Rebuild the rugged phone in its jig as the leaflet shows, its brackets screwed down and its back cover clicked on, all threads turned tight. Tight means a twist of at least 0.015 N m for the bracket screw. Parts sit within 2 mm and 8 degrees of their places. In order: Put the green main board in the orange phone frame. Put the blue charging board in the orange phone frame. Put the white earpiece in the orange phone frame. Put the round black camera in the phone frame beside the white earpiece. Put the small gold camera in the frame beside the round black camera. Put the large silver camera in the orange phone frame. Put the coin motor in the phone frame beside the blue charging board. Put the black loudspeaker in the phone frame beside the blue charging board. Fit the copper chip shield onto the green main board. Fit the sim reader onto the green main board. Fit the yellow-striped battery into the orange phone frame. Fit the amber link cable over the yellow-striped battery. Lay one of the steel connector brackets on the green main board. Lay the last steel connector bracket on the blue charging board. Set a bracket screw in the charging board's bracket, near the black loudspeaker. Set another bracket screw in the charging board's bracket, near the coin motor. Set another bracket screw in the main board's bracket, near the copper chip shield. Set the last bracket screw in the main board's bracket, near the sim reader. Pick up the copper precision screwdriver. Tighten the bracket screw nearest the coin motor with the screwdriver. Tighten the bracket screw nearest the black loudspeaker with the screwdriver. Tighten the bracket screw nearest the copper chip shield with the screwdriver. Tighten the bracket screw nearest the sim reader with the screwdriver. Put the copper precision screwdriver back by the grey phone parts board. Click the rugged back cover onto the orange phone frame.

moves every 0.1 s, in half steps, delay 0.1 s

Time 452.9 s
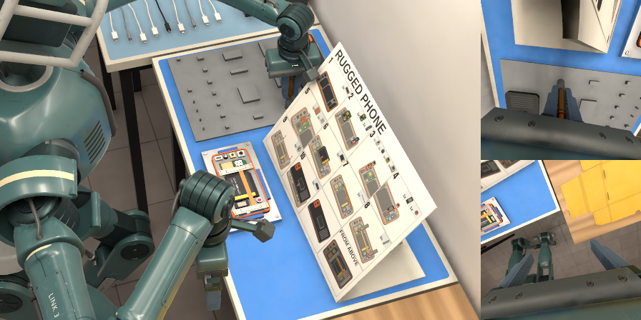C552 R494781407500600500514500401110e456756350 L536828550502600500402502480012e469772587

L500480500
L499460502
L496448500
L478456495
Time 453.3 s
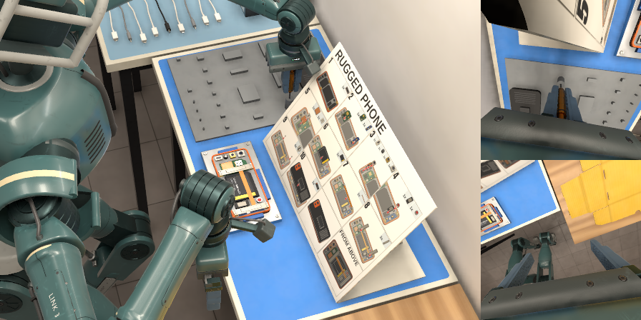C552 R494781407500600500514500401110e456756350 L536823550502600500402502480012e469770587

L460470491501500503500
L461486494
L474496495501500503500
L488500497
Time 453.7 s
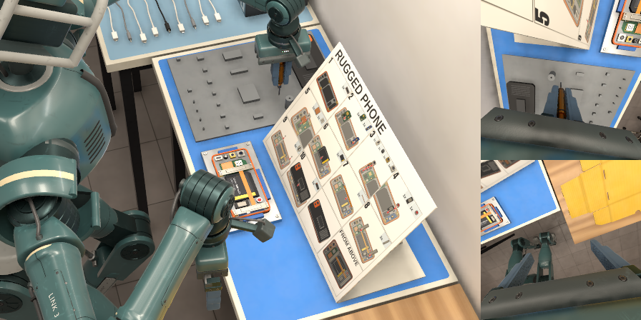C552 R494781407500600500514500401110e456756350 L529817549502600500402502480012e466768590

hold
L500500500499500502500
hold
hold
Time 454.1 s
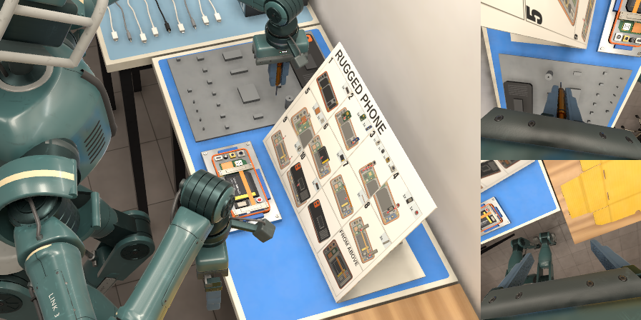C552 R494781407500600500514500401110e456756350 L528817549500600500402500480012e466768591

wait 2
L495500507500494500500
L487500514500486500500
L476502525500472500500
L466502533500456500500e465492531
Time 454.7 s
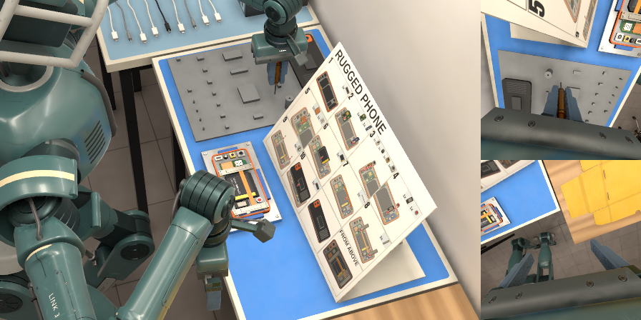C552 R494781407500600500514500401110e456756350 L527817550500600500403500475012e464768592

L457502538500436500500
L453502528500420500500
L464504487500404500500
L482504442499394502500
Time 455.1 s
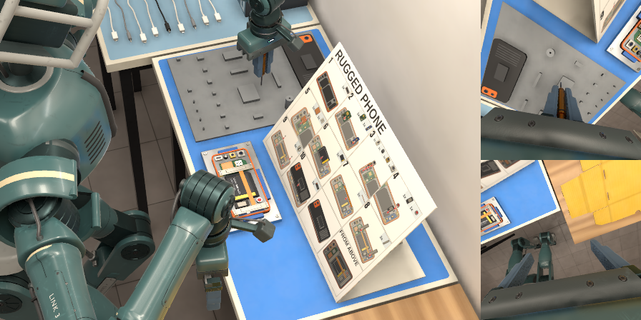C552 R494781407500600500514500401110e457757350 L518818557501600500423501436012e456768599

L498504405499392502500
L508504388501394503500
L511504380500396500500e569506436
L513504379500398500500e564506432
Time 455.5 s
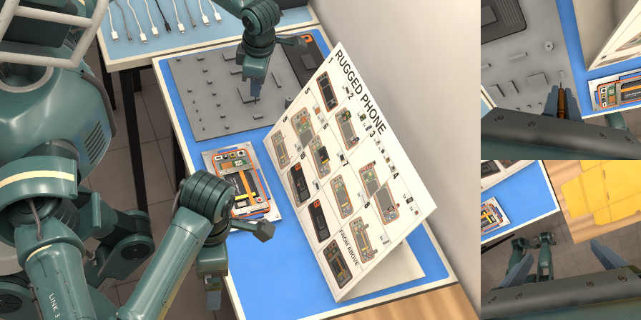C552 R494781407500600500514500401110e457756350 L517819537500600501499501400012e467771589

L514504377500396500500e565508421
L513504381500398500500e557512418
L510504387501402498500e549512419
L510504393499408497500e542508418
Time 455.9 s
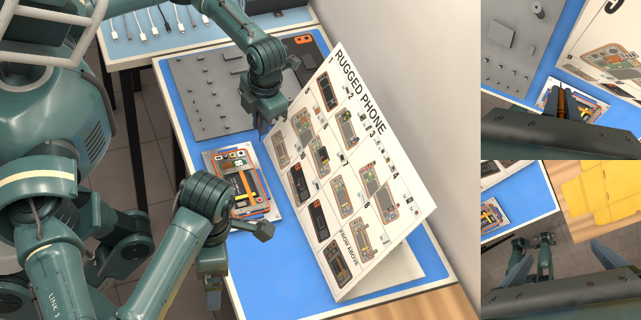C552 R494781407500600500514500401110e456756350 L519820511500600501568501426012e480773571

L510504402498416499500e534508423
L509502414498426499500e527506429
L508502427500436500500e522502435
L507502440500446500500
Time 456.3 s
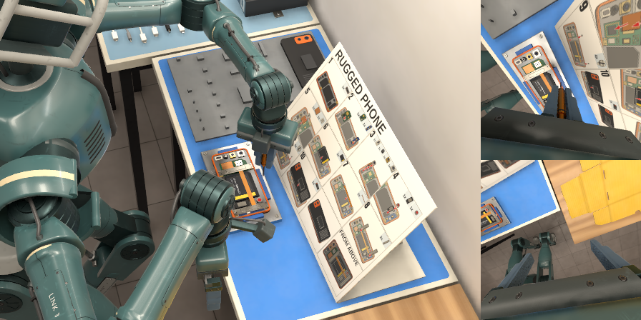C552 R494781407500600500514500401110e456756350 L521821491500600500597500476012e486774555

L506500452500458500500
L503502462500466500500
L502504475501478498500
L502504486499488497500
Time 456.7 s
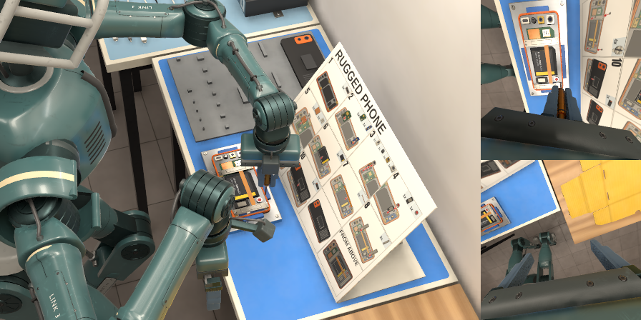C552 R494781407500600500514500401110e457757350 L521821482500600501600500504012e487774548

L501502494498494499500
hold
L500500500
hold
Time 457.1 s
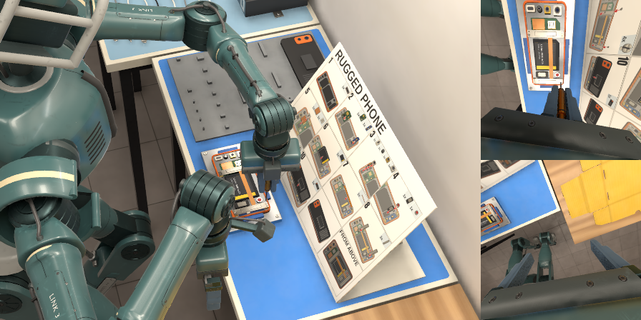C552 R494781407500600500514500401110e457757350 L522821480500600500599500510012e488775546

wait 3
L500506500
L501510503
L501512503
L500510500500508500500
L500506500500550500500
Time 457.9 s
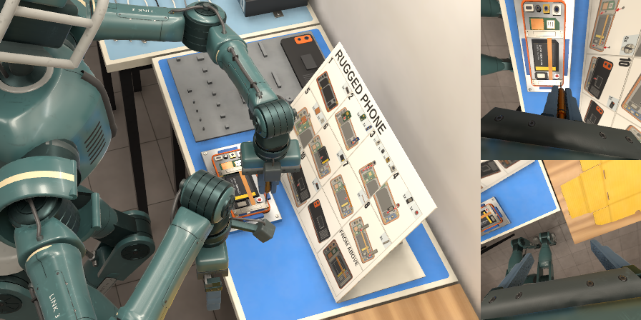C552 R494781407500600500514500401110e457757350 L522823480500600500600500510012e487775546

L500506500500594500500
L500506500500616500500e502488501
L498506499500622500500
L498506499500622500500
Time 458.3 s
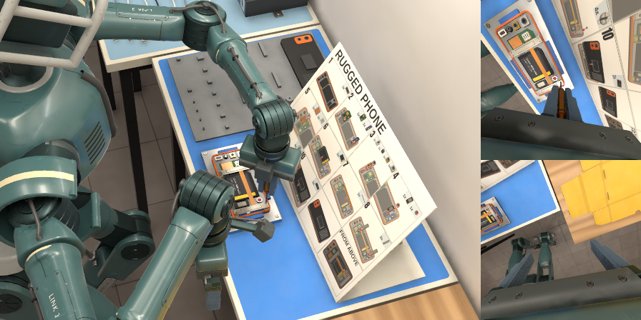C552 R494781407500600500514500401110e457757350 L522823480501600500589500455012e488774546

L498506499502622501500
L498506499502624501500e501492498
L498506499501622503500
L499506502499622502500
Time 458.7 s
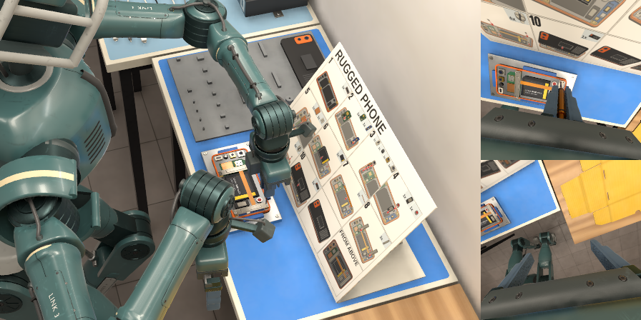C552 R494781407500600500514500401110e456756350 L522823480501600501521500402012e488772546

L497506501500622500500e501492503
L497506501502624501500
L499506502502622501500
L499506502502622501500
